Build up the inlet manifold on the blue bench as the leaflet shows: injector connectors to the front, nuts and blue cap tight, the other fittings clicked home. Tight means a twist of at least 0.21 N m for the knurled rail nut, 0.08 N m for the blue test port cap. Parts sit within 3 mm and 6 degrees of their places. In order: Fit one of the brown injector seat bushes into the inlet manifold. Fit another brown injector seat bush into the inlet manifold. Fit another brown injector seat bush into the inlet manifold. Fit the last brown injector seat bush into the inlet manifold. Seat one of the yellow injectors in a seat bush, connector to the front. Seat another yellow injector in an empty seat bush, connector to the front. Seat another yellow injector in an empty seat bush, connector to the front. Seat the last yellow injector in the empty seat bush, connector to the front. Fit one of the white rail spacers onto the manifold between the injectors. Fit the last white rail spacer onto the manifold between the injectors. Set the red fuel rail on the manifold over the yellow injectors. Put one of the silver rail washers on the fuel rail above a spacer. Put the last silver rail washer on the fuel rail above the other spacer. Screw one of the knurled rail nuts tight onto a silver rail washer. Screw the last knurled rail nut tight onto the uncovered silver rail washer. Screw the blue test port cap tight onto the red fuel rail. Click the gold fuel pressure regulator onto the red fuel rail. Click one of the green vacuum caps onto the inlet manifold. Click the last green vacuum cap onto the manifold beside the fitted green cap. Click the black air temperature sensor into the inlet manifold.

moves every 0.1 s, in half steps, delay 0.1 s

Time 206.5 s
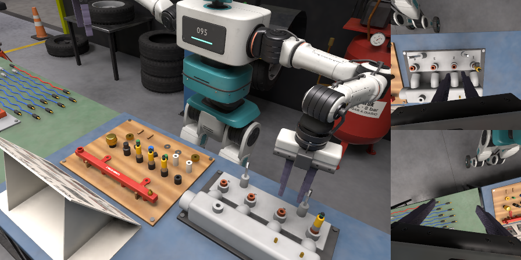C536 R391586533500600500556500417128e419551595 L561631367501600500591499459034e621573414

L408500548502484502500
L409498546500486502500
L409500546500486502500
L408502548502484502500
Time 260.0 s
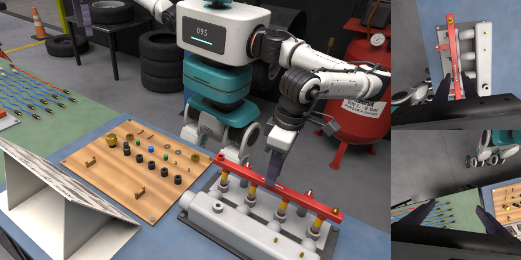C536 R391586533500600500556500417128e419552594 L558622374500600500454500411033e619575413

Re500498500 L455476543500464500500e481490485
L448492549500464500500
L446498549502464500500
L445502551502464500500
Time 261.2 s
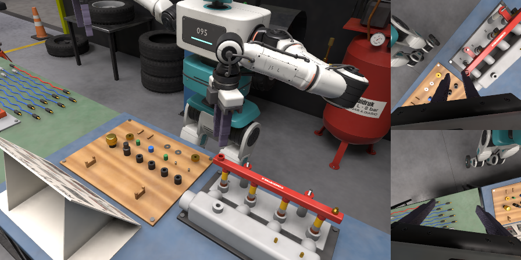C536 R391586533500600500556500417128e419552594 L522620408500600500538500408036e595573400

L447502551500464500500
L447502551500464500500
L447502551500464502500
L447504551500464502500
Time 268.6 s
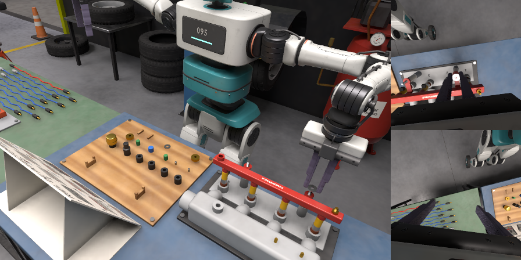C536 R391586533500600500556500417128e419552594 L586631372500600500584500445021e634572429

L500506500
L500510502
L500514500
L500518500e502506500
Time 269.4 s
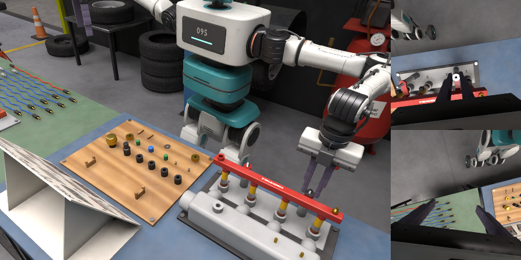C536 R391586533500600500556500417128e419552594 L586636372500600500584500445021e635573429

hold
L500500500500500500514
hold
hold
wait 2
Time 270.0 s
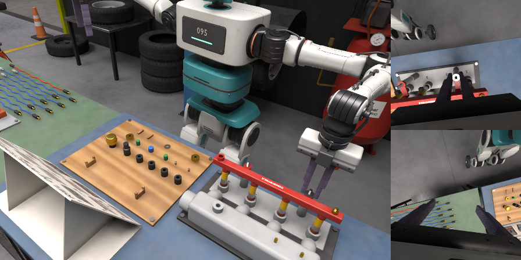C536 R391586533500600500556500417128e419552594 L586636372500600500584500445036e635573429

hold
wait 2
L500478500
L498454502
L484438511
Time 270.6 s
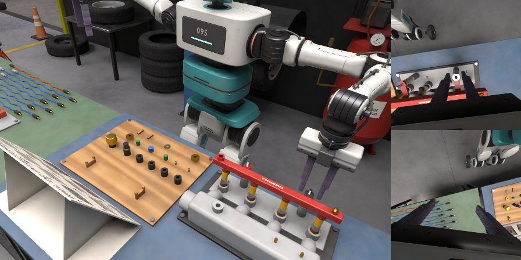C536 R391586533500600500556500417128e419552594 L586631372500600500584500445035e635572429

L466436523
L440462538
L420494552
L414510559
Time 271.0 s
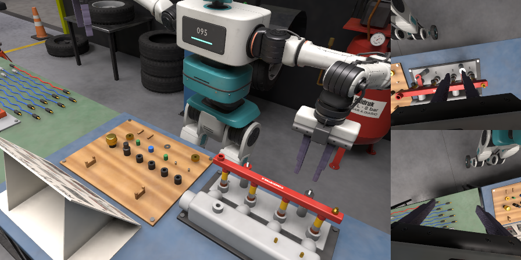C536 R391586533500600500556500417128e419552594 L576623379500600500584500445035e632573425

L412514562
L410514562
L412512560
L412512560
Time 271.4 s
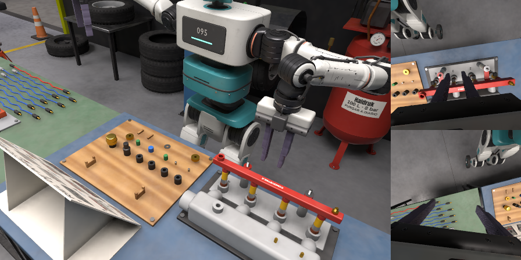C536 R391586533500600500556500417128e419552594 L554626394500600499584499445035e624574417

Re500500500 L412514560e440502453
L412514560e432500452
L412512560e424502454
L412512562
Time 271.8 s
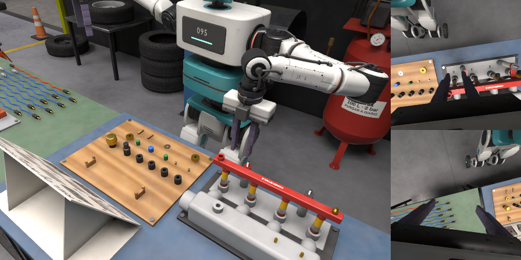C536 R391586533500600500556500417128e419552594 L535629407501600499584499445035e608575406

L412512560
L414512559
L414512559
L412512560e393502482
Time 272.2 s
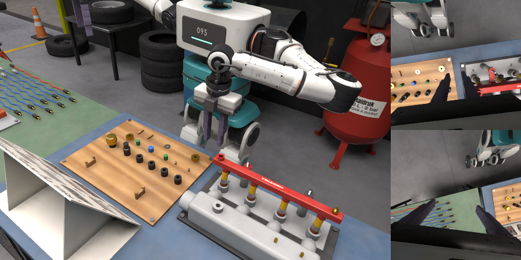C536 R391586533500600500556500417128e419552594 L515632420501600500584499445035e586577398

L412512560
L412512560
L414518559
L419530554
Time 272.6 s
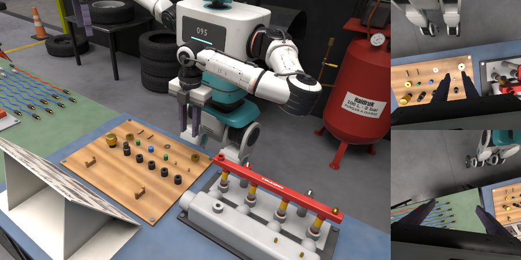C536 R391586533500600500556500417128e419552594 L496635433501600500584499445035e561578398

L428544549
L448562537
L468572523e472530512
L483564509
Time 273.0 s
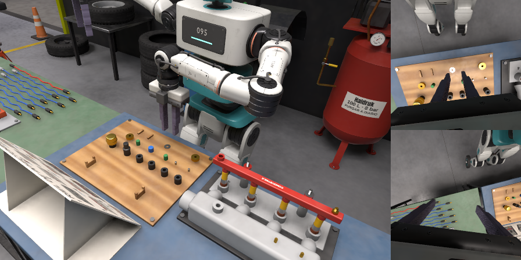C536 R390586533500600500556500417128e419552594 L484647442501600500584499445035e547584402

L494548501
L498528500
hold
hold
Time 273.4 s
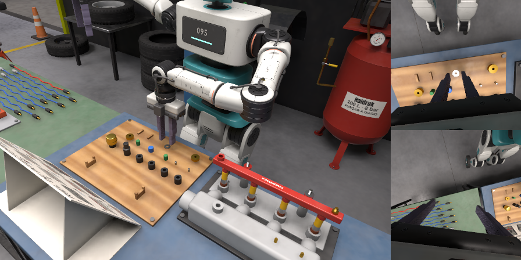C536 R391586533500600500556500417128e419552594 L483654442500600500584500445035e546587402

hold
L502514500
L502528500
L500530500
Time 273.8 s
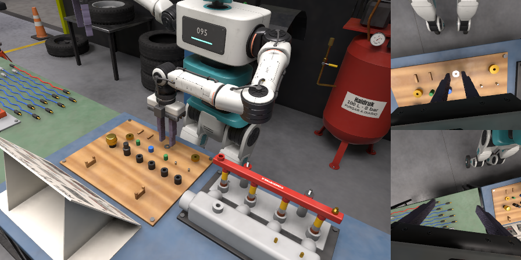C536 R391586533500600500556500417128e419552594 L483657442500600500584500445035e547588402

L498524500
L500514500
hold
L500502500500500500465
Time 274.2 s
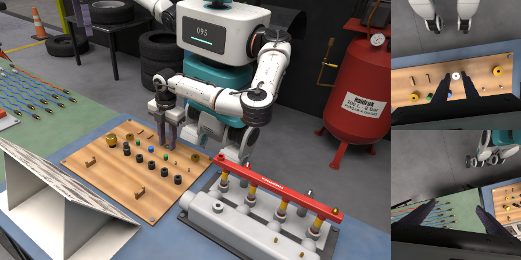C536 R391586533500600500556500417128e419552594 L483660442500600500584500445035e547590403

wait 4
L502502500
hold
hold
L509482494
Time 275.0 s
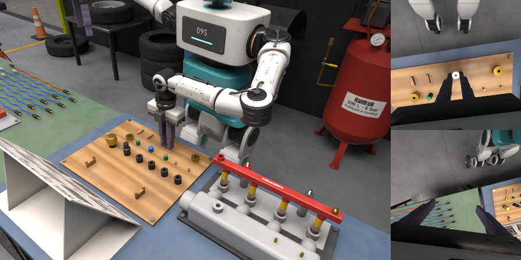C536 R391586533500600500556500417128e419552594 L483660442500600500584500445022e547590403

L522464486
L545456467
L566460453
L577462444
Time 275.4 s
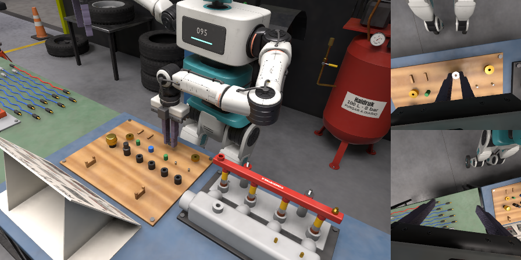C536 R390586533500600500556500417128e419552594 L490653437499600500584500445022e558586399

L581462444e595472488
L578460442e600466493
L578460442
L581462444
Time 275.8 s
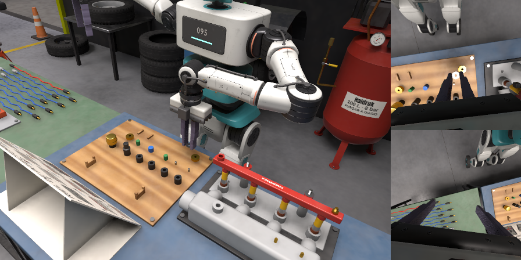C536 R391586533500600500556500417128e419553594 L507644424499600500584501445022e581580397

L581462444
L581462444
L580460442
L580460442
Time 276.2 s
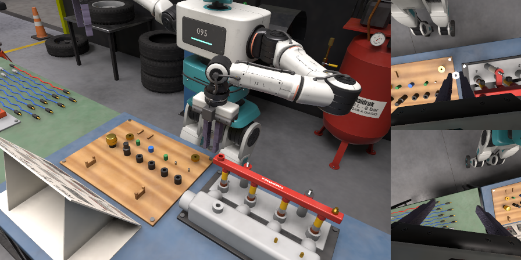C536 R391586533500600500556499417128e419553594 L525636412499600500584501445022e602576403

L578462442
L577466444
L572476449
L548502466
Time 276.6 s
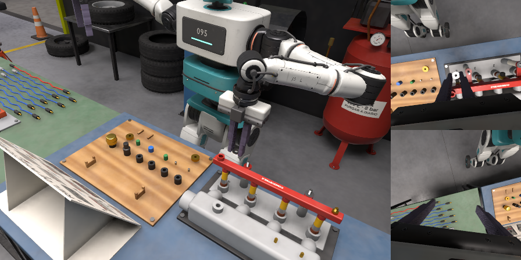C536 R391586533500600500556499417128e419553594 L543628400499600500584501445022e617574412

L525524483
L509522492
hold
hold
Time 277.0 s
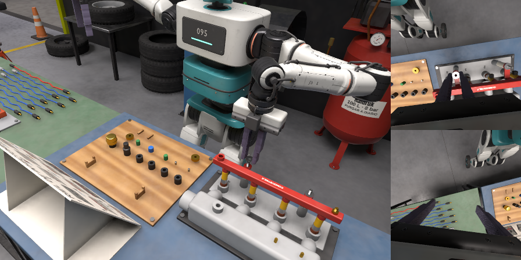C536 R391586533500600500556500417128e419553594 L548631396500600500584500445022e620575413

hold
L498500498
L497502496
L497502496
L498502498
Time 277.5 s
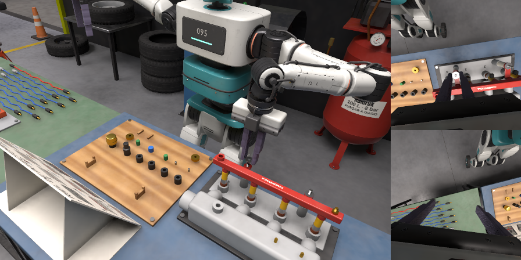C536 R391586533500600500556500417128e419552594 L547631395500600500584500445022e620575413

L500506498
L500510500
L500514500
L500518500
